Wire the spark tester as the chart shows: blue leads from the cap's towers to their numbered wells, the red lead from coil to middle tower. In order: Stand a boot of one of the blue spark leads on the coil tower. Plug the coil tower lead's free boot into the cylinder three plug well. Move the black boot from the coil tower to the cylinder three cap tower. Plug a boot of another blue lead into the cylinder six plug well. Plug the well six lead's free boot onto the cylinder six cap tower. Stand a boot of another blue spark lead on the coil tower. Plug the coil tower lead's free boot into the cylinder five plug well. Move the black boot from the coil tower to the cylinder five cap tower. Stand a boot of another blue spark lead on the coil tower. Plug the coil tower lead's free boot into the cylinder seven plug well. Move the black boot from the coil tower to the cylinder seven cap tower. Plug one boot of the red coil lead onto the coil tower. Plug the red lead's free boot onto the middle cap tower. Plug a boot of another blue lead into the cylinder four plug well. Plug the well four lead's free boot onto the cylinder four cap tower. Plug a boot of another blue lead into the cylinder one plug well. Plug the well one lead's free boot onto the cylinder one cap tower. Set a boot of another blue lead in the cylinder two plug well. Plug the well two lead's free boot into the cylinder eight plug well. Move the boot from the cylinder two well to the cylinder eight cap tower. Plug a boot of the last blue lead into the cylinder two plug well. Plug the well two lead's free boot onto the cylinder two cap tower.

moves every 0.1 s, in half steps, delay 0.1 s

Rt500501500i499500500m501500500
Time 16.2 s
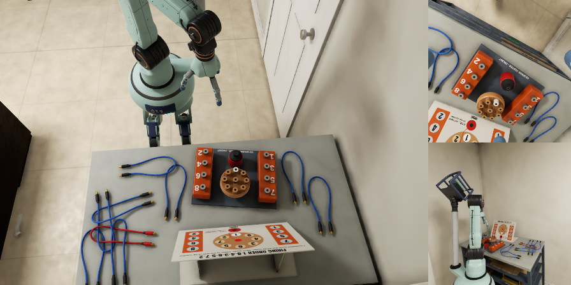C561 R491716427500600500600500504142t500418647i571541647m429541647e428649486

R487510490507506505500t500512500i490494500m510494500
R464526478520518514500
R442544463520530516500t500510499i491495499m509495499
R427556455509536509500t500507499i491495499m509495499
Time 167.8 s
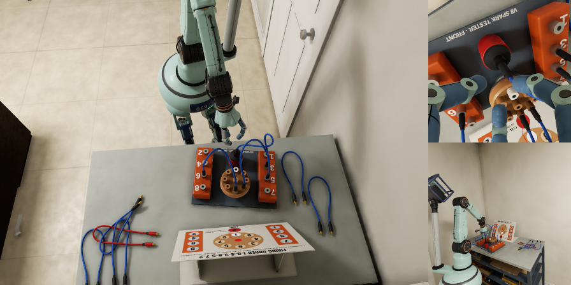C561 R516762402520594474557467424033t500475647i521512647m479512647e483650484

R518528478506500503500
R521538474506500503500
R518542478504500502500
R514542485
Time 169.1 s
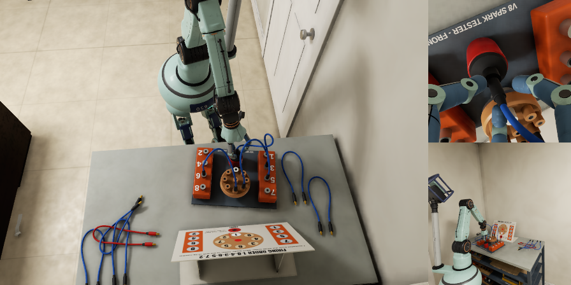C561 R521777395518596477557471423031t500477647i520512647m480512647e489655467

Rt500510495i487492493m513493493
Rt500521486i475485480m525486480
Rt500528480i469482471m530483473
Rt500532475i465479464m533481467
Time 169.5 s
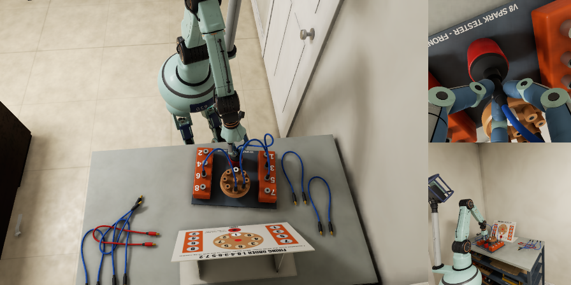C561 R521777395518596477557471423009t500485646i511506645m491505644e490655467

Rt500533475i465479463m533481466
R502496498498500500500i465478462m533480466
hold
hold
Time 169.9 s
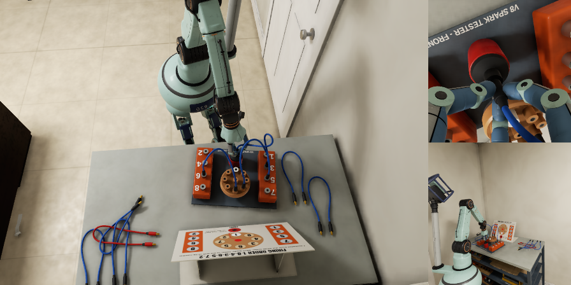C561 R521777396517596478557472423007t500487645i509507644m492505643e490655467

R500484498
R500474498
R502468498
R500472498
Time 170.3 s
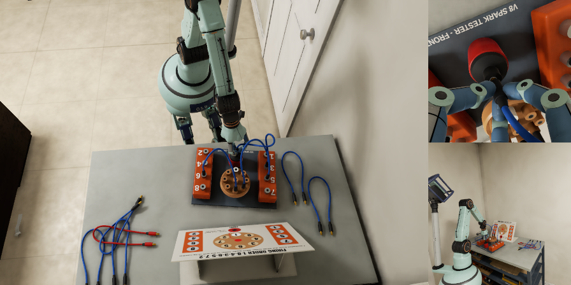C561 R521775395517596478557472423007t500487644i509507644m492505643e489655468

R500478500t500527481i470479470m528482474
R500480500t500522486i475481478m523485481
R500488500i476481478m522486482
hold
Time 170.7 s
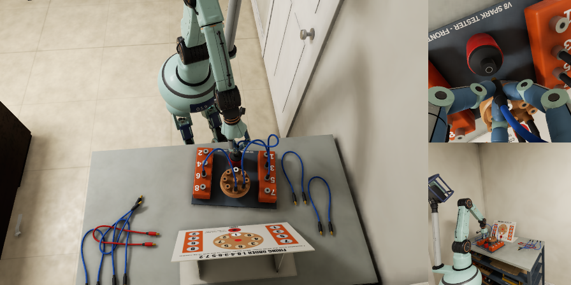C561 R521770395517596477557471423007t500486645i509507644m492505643e488653472

hold
R500486498
R497472494502496500500
R486468477504492500500
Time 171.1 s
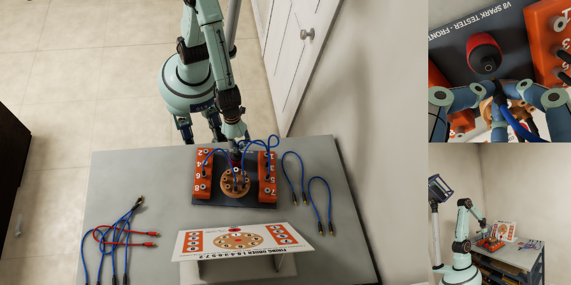C561 R521768395517596477557471423008t500486645i510506644m492505643e487653472

R476472455506488501500
R467488430506482501500
R458502413506480499500
R461512410506484499500t500527482i472479473m526484477
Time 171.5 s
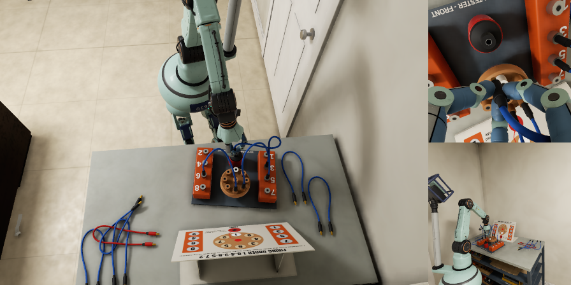C561 R516763386519597482565474428008t500486645i510506644m492505643e487655467

R470516415506486501500t500531478i466480466m532482469
R485514424504488500500t500534474i463478461m534480464
R499510434502492500500
R503506446500494500500t500533475
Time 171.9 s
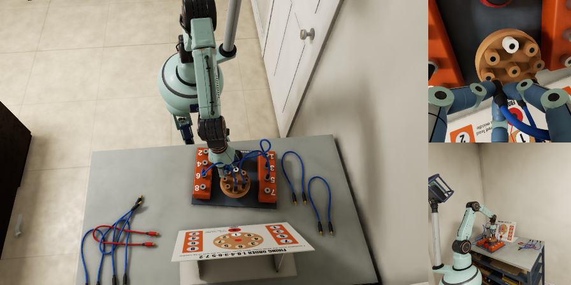C561 R510765367521597490572478435007t500486645i509507644m492505642e487664450

R506504458500496498500m534480465
R504504478
R501502494500500500500
R500500500
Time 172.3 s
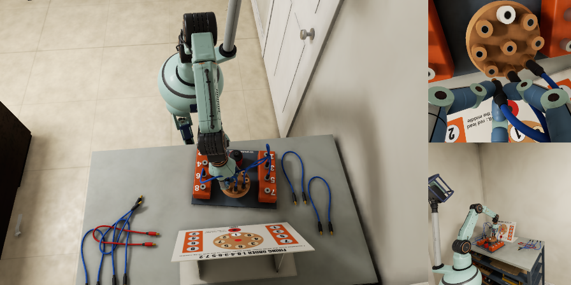C561 R511766358522597491574478437007t500486644i509507644m493505642e488669442

hold
hold
R502506500504500500500
R502514502506500501500
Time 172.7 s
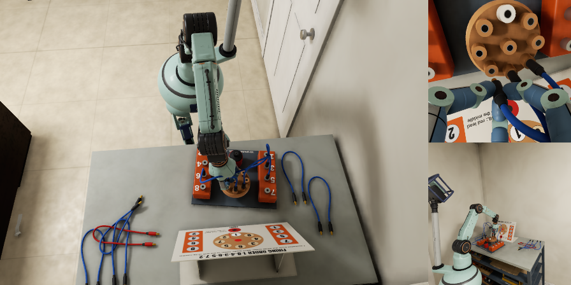C561 R511766358522597491574478437007t500486644i509507644m493505642e488669442

R502520502508500501500
R502522500
R502518498
R500512498502498500500
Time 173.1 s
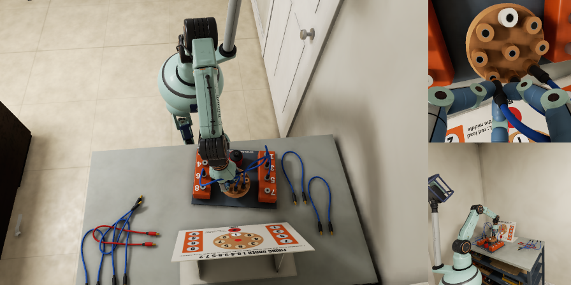C561 R511770359521598495574481436007t500486644i509507644m493505642e488671439

R500508496
R500508496
R500508498
R500508500
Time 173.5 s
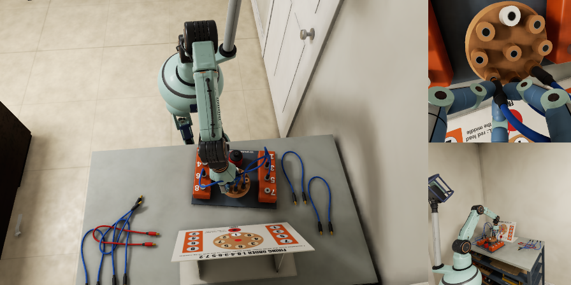C561 R512772358521598496575481436007t500486644i509507644m493505642e488673438

R500508500
R502508500
hold
hold
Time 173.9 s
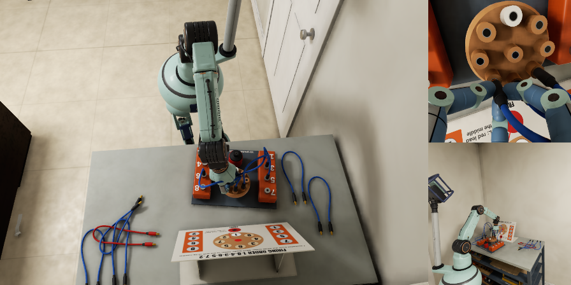C561 R511773358521598496575481436007t500486644i509507644m493505642e488673437

hold
R500510500
R500516500
R500518500
R500520500
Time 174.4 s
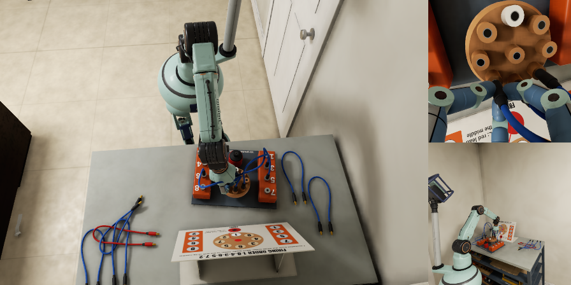C561 R511774358521598496575481436007t500487644i509507644m493505642e488673437

R500524500
R500524500
R500526500
R502530500
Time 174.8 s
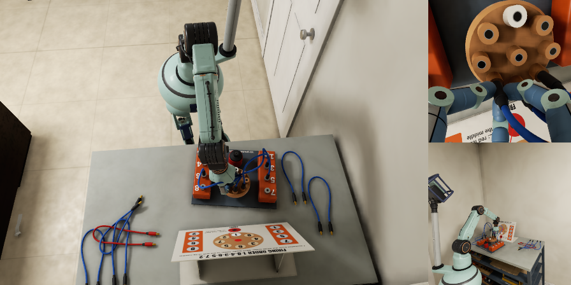C561 R511775358522598496575481437006t500487644i509507643m493505641e488674436

R502530500
R502530498
hold
Rm532479467
R502528500
R500518500
R500508500t500531477i465476463m532479468
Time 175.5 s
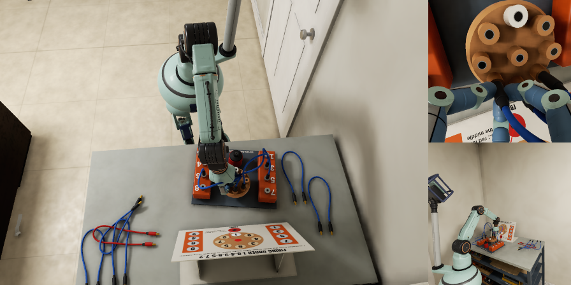C561 R511776358522598495575480436006t500488643i509508643m493506641e488674436

R500506500t500523485i472481475m524484479
Rt500507497i491492494m506495497
Rt500493502i507501502m491504504
Rt500492503i510503503m488505505
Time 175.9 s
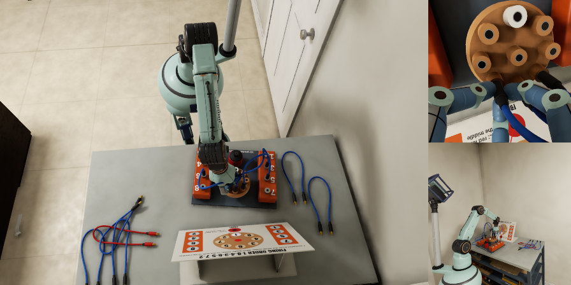C561 R511775358521598496575481436008t500487644i509508644m493506642e488674437

Rt500491503i510503503m487505505
R498502500t500496502i507502502m493503503
R494490501t500499500i502500500m499501501
R488478503i499500500
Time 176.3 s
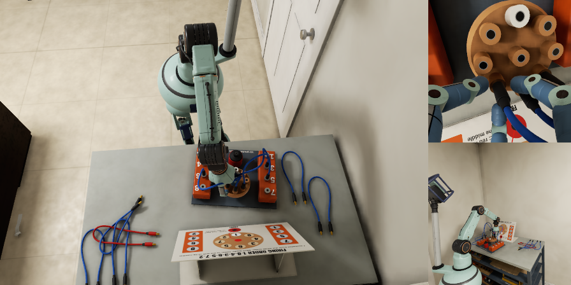C561 R511776358521598496575481436029t500478647i520511647m480511647e488674436

R473472511t500501499
R459474524i499500500
R461480548
R474486576
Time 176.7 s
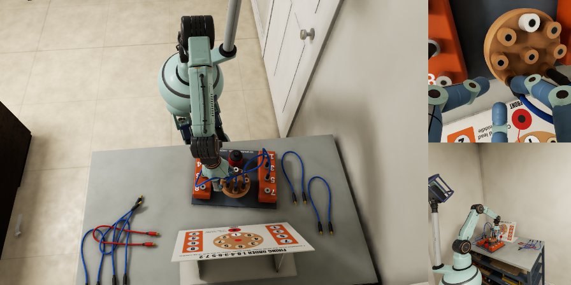C561 R504770362521598496575481436027t500479646i519511647m481511647e486670440

R490492603
R503496611
R505498573
R502500524
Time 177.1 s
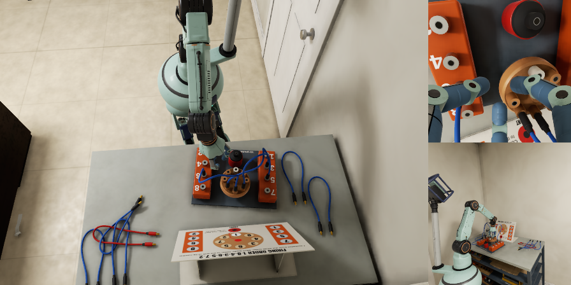C561 R503769383521598495575481437027t500479646i519511647m481511647e484660456

R500502500
hold
R501500508
R503498553
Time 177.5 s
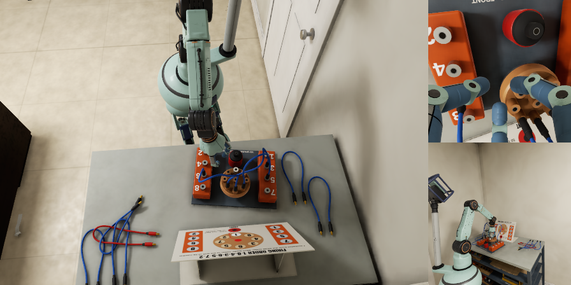C561 R503769384521598496575481436027t500479646i519511647m481511647e484658458

R506496601
R506496623
R504496623502504500500
R488496601504514500500
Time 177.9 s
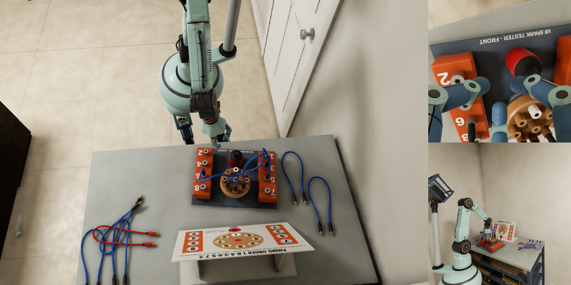C561 R504768406521598495575481436027t500479646i519511647m481511647e484653472

R471496571506524501500
R448496537510538501500
R427494511514550503500
R416494496514558503500
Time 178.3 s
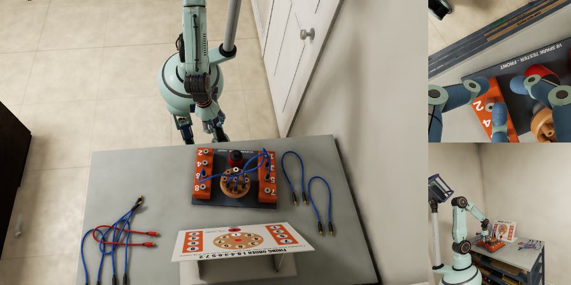C561 R495767419520598495558485420027t500479646i519511647m481511647e482649487

R415494490514560503500
R415494490512562503500
R412496491512562505500
R412496491512560505500
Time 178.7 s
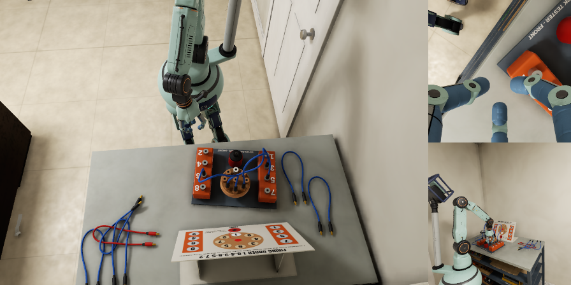C561 R476766417517599496516494401027t500479646i519511647m481511647e482650486

R415494490510560503500
R415494490510560505500
R415496490510562505500
R422500478508562505500
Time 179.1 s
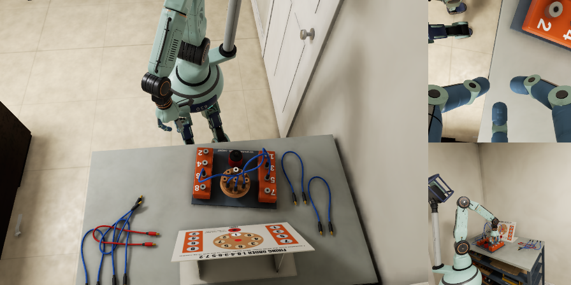C561 R457765415513599498470502405027t500479646i519511647m481511647e479650480

R432504461508560505500
R440510438508562505500
R450518421508562505500
R457522409505562507500
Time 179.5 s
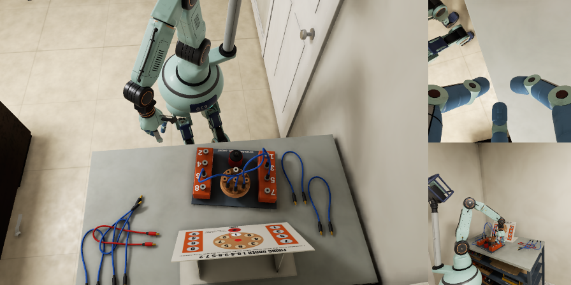C561 R443766405510600499430506429027t500479646i519511647m481511647e473653470

R461522408503562506500
R461520408504560504500
R461520406504560504500
R461522406501562506500
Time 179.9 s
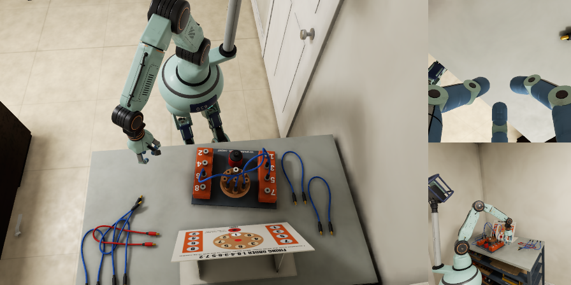C561 R433771385506600500405506468027t500479646i519511647m481511647e465662453

R461522406501562506500
R461522406502562504500
R463522408500560504500
R466520420499552506500
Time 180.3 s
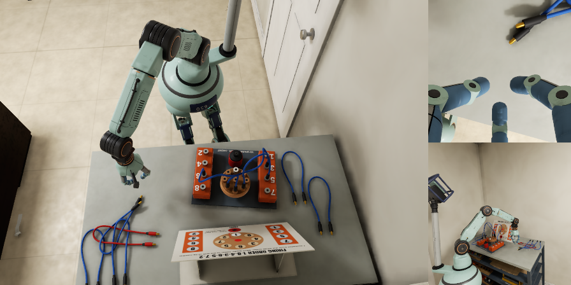C561 R425775364503600501401502515027t500479646i519511647m481511647e458675437

R474514437499540506500
R487508465498524502500
R497502490
hold
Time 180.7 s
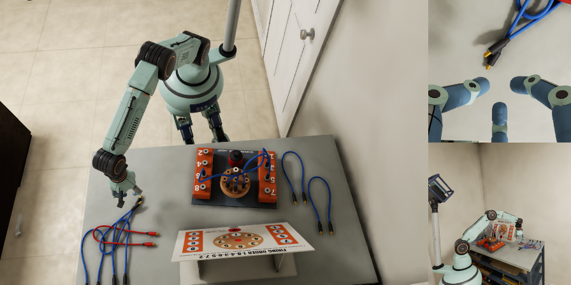C561 R420778353500600501408500540027t500479646i519511647m481511647e453686428

hold
R499516490504514496500
R498532480509532491500
R495546473513546487500
